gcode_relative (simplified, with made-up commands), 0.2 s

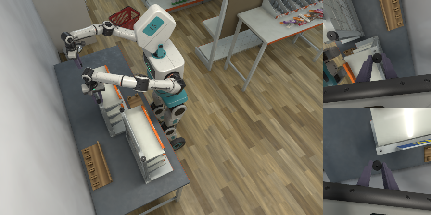R 587 -274 447, -2 0 -100, 36 93 -1, 28. L 553 104 459, 1 1 -100, 98 -17 1, 29. Base. Camera 530 1062 1709, -22 -49 -84, -91 42 -1

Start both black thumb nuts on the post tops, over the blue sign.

T1 G91 G1 X-10.1 Y11.7 Z0.4 A-0.3 B-0.6 C1.1 S0.0
T2 G91 G1 X-4.0 Y-6.1 Z-8.2 A-0.4 B0.1 C7.1 S0.4
